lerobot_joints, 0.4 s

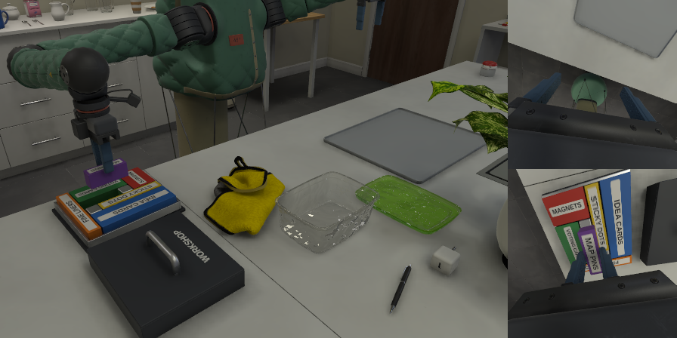R joints 125 96 -112 92 87 -102 -89, 552 -856 127, 0 1 -100, 100 -9 0, 26. L joints 114 41 -90 114 -67 97 -105, 634 97 307, 0 0 -100, 0 -100 0, 110. Torso joints 465. Base. Camera 1334 -1222 573, -59 64 -50, 73 68 0
{"right_j1.pos": 124.5, "right_j2.pos": 96.1, "right_j3.pos": -112.3, "right_j4.pos": 92.0, "right_j5.pos": 87.1, "right_j6.pos": -101.6, "right_j7.pos": -88.6, "right_grip.pos": 24, "left_j1.pos": 114.3, "left_j2.pos": 40.9, "left_j3.pos": -89.6, "left_j4.pos": 114.4, "left_j5.pos": -66.7, "left_j6.pos": 96.9, "left_j7.pos": -105.1, "left_grip.pos": 100, "t1.pos": 465.2, "forward.pos": 0.0, "left.pos": 0.0, "turn_left.pos": 0.0}

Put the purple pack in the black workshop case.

{"right_j1.pos": 122.4, "right_j2.pos": 97.1, "right_j3.pos": -112.7, "right_j4.pos": 90.4, "right_j5.pos": 86.0, "right_j6.pos": -99.1, "right_j7.pos": -91.4, "right_grip.pos": 1, "left_j1.pos": 114.2, "left_j2.pos": 41.0, "left_j3.pos": -89.6, "left_j4.pos": 114.4, "left_j5.pos": -66.7, "left_j6.pos": 96.9, "left_j7.pos": -105.1, "left_grip.pos": 100, "t1.pos": 465.2, "forward.pos": 0.0, "left.pos": 0.0, "turn_left.pos": 0.0}
